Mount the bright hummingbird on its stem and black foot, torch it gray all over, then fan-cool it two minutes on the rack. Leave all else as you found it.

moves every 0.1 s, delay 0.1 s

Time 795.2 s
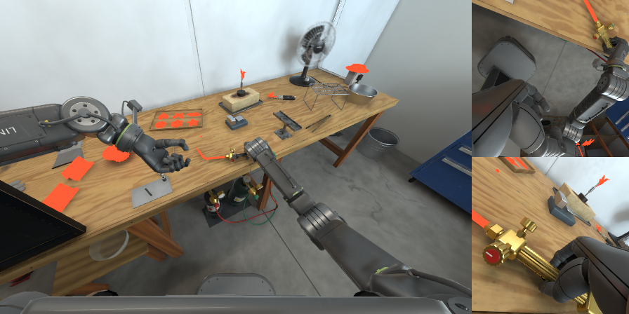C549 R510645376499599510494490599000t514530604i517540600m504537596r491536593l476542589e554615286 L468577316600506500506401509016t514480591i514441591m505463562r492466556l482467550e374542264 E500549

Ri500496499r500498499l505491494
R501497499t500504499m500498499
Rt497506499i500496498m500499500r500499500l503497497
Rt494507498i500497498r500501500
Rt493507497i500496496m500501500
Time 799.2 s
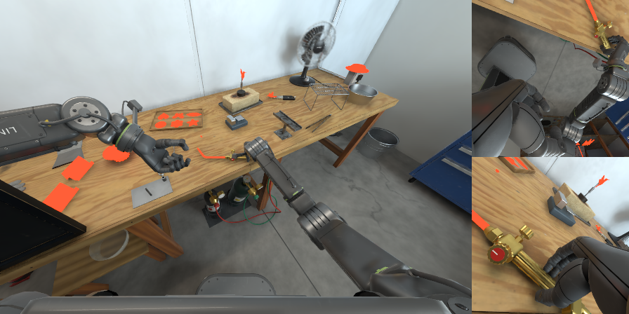C549 R510645376500599510494490599030t511515605i518557605m503558605r490560602l472559591e554614287 L468577317600506500506401509016t514480591i514441591m505463562r492466556l482467550e375542264 E500549

Rt501496500m500508500l503508500
Rt501499500l503504500
hold
Ri500501500
hold
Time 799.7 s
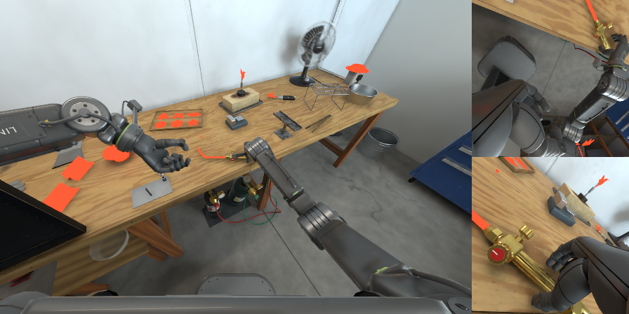C549 R510645376500599510494490599046t512510605i518568605m503569605r489569602l476571592e554614287 L468577317600506500506401509016t514480591i514441591m505463562r492466556l482467550e375542264 E500549

hold
hold
hold
hold
hold
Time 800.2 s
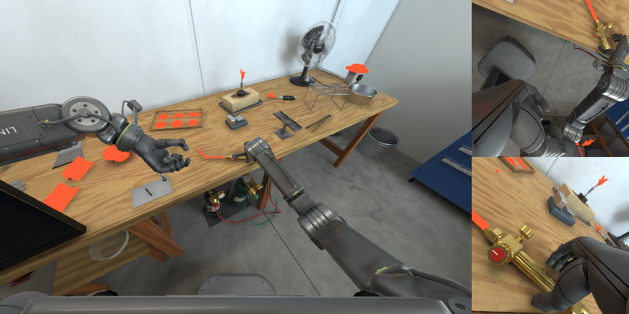C549 R510645376500599510494490599046t512510605i518568605m503569605r489569602l476571592e554614287 L468577317600506500506401509016t514480591i514441591m505463562r492466556l482467550e375542264 E500549

hold
hold
hold
hold
hold
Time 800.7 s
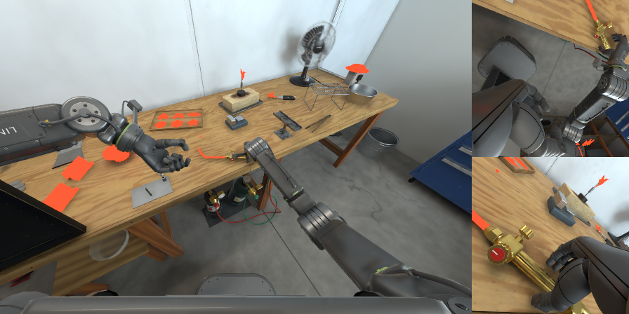C549 R510645376500599510494490599046t512510605i518568605m503569605r489569602l476571592e554614287 L468577317600506500506401509016t514480591i514441591m505463562r492466556l482467550e375542264 E500549

R500495499
R500491499e506495505
R500483499e511491509
R501477499e515486513
R502468499e518480517
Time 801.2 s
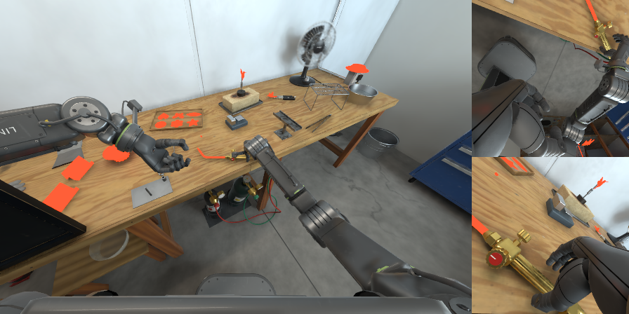C549 R510642376500599510494490599046t513510605i518568605m503569605r489569602l477571592e556613288 L468577317600506500506401509016t514480591i514441591m505463562r492466556l482467550e375542264 E500549

R501460499e520475520
R502452499e516475520
R501448498e510476519
R501446498e509474519
R500450498e517463523
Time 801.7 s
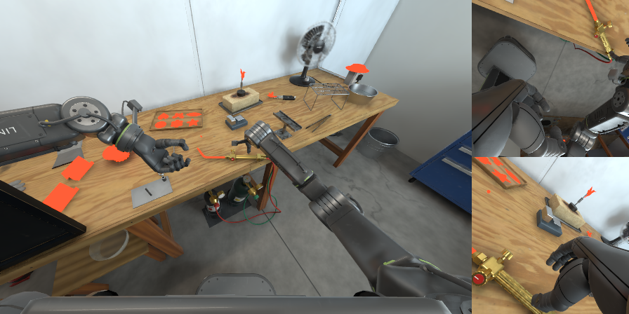C549 R510626376499599510494490599046t513510605i518568605m503569605r489569602l477571592e562605294 L468577316600506500506401509016t514480591i514441591m505463562r492466556l482467550e374542264 E500549

R501463499e518466519
Re513476513
hold
hold
hold
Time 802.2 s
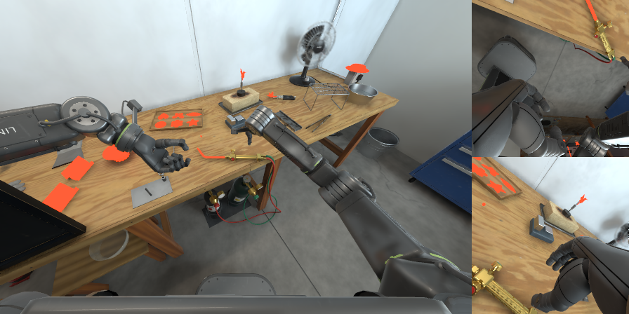C549 R510615376500599510494490599046t513510605i518568605m503569605r489569602l477571592e567595300 L468576316600506500506401509016t514480591i514441591m505463562r492466556l482467550e374542264 E500549

hold
R507494493502497501500e514495498
R515488487503492501500e531490495
R526479478505486502500e554480490
R534473471507482503500e569471483
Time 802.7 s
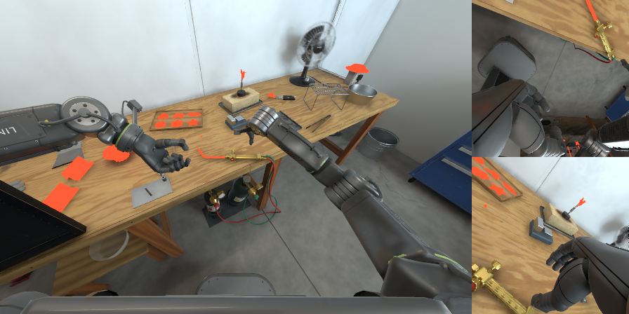C549 R512613374499599512490488599046t513510605i518568605m503569605r489569602l477571592e571594300 L468577316600506500506401509016t514480591i514441591m505463562r492466556l482467550e375542264 E500549

R540469466508478504500e574470474
R543467463508477504500
R544466461508476504500
R544465461508476504500e558482455
R543465462508476504500
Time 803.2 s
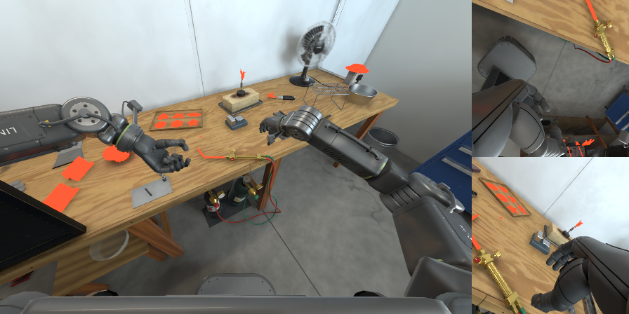C549 R526602362489597521464476590046t513510605i518568605m503569605r489569602l477571592e596585290 L468577317600506500506401509016t514480591i514441591m505463562r492466556l482467550e374542264 E500549

R542466463508476503500
R537469468508479503500
R530475474506483502500
R519483483504489502500
R510490491
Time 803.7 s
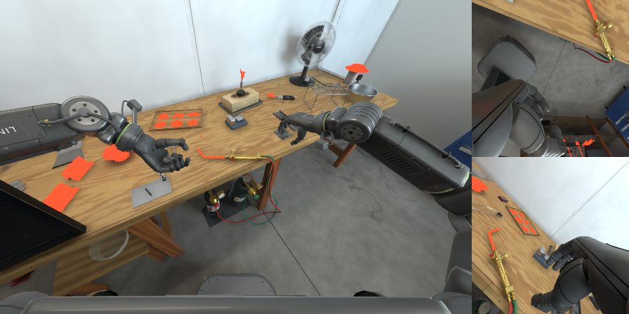C549 R540590351479594526442467574046t513510605i518568605m503569605r489569602l477571592e614576273 L468576317600506500506401509016t514480591i514441591m505463562r492466556l482467550e374542264 E500549

L500500499500500499500
hold
L500499499
hold
Li500500501
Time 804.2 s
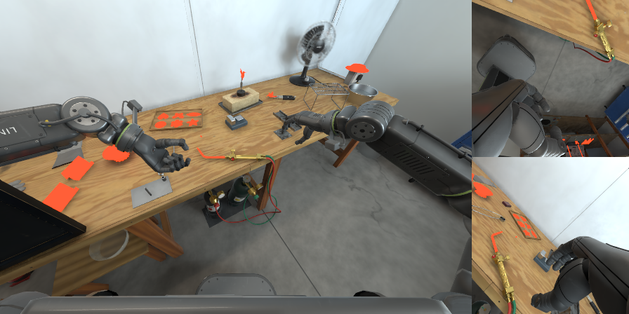C549 R542589349478594526440465572046t513510605i518568605m503569605r489569602l477571592e617574270 L468576317600505500505401510016t514480591i514441591m505463562r492466556l482467550e374542264 E500549

Lt500502503i500497505m500501504
Lt500509510i501488512m499497519
L500500499t501521513i502478512m499478536
Lt500525509i503478507m500456536
Lt499520503i504485501m501456522
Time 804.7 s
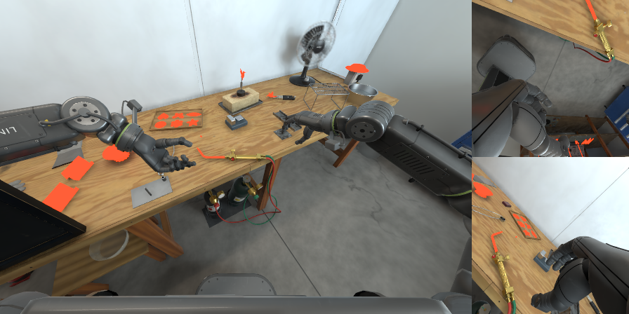C549 R542589349478594526440465572046t513510605i518568605m503569605r489569602l477571592e617574270 L468576317600505500505401510057t515500605i516418605m504443599r492466556l482467550e374542264 E500549

Lt498510499i504493499m501469506
Lt498504499m501485500
hold
hold
B503497498
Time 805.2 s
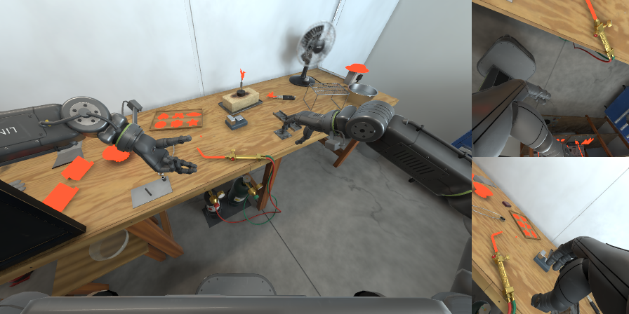C549 R542589349478594526440465572046t513510605i518568605m503569605r489569602l477571592e617574270 L468576317600505500505401510081t512510603i520411604m505411606r492466556l482467550e374542264 E500549

B508491495
B514484492
B520478489
B526472486
B531466483
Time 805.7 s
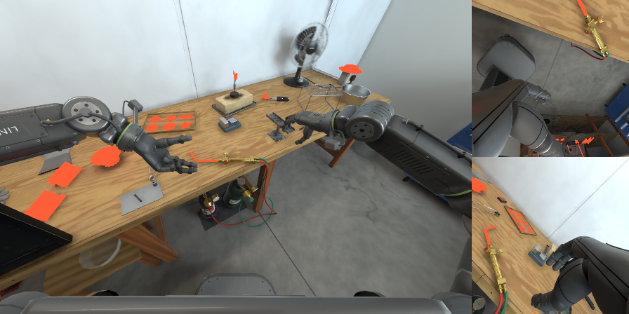C549 R542589350478594526440466572046t513510605i518568605m503569605r489569602l477571592e617574270 L469576317600505500505401509081t512510603i520411604m505411605r492466556l482467550e375542265 E500549

B535460480
B539456477
B542452475
B545450474
B547447473
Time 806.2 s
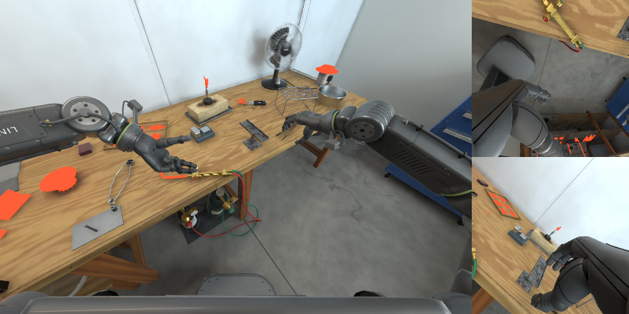C549 R542589349478594526440466572046t513510605i518568605m503569605r489569602l477571592e614574269 L469576317600505500505401510081t512510603i520411604m505411605r492466556l482467550e372542261 E500549

B549445472
B549444472
B548445472
B547446473
B546448473
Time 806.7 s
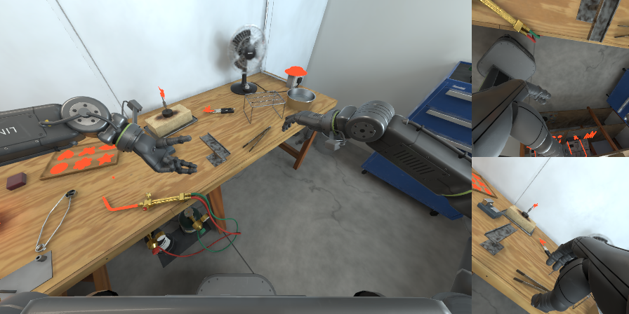C549 R542589349478594526440466572046t513510605i518568605m503569605r489569602l477571592e613574268 L468576316600505500505401510081t512510603i520411604m505411605r492466556l482467550e371542260 E500549

B544451475
B541455476
B537458479
B533463481
B528469484
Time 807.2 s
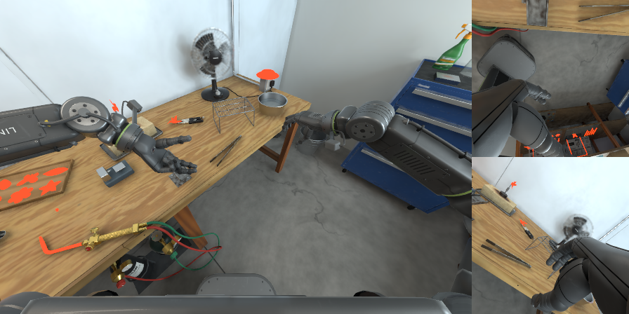C549 R542589349477594526440466572046t513510605i518568605m503569605r489569602l477571592e614574268 L468576316600505500505401510081t512510603i520411604m505411605r492466556l482467550e371542261 E500549

B523475487
B517481490
B511487494
B505494497
hold
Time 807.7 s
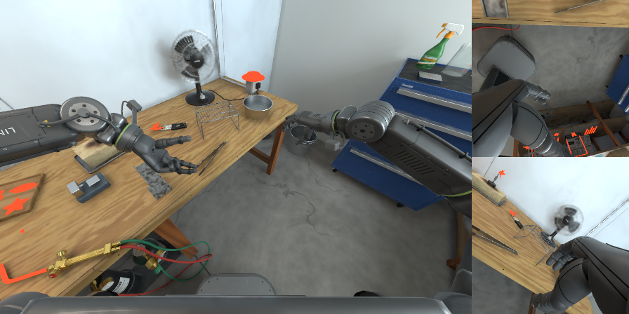C549 R541589349477594526440465572046t513510605i518568605m503569605r489569602l477571592e616574269 L468576316600506500506401510081t512510603i520411604m505411605r492466556l482467550e373542263 E500549

hold
hold
hold
hold
hold
